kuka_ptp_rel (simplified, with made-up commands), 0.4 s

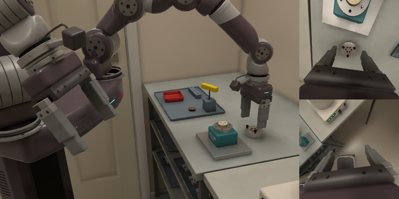R joints 27 -19 7 144 39 30 118, 323 -244 280, 47 11 -87, 8 -99 -8, 94. L joints 15 44 26 66 1 45 26, 525 313 61, -2 -1 -100, -67 75 0, 76. Torso joints 697. Base. Camera 601 -594 503, -41 83 -38, 91 41 -7

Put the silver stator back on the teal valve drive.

R: PTP_REL {A1 -0.14, A2 0.05, A3 -0.03, A4 -0.02, A5 -0.09, A6 -0.07, A7 0.20}
L: PTP_REL {A1 0.20, A2 1.18, A3 -0.41, A4 -1.11, A5 -0.22, A6 0.44, A7 0.15}
